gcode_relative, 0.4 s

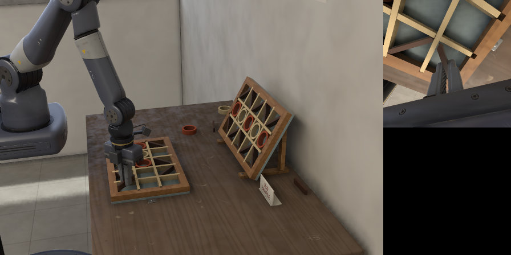R 345 -234 45, 0 0 -100, 70 -71 0, 7. Base. Camera 283 -1470 755, 19 89 -41, 98 -22 -2

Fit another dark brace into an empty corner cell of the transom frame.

G91 G1 X0.3 Y0.1 Z-4.6 A0.0 B0.0 C0.2 S0.0
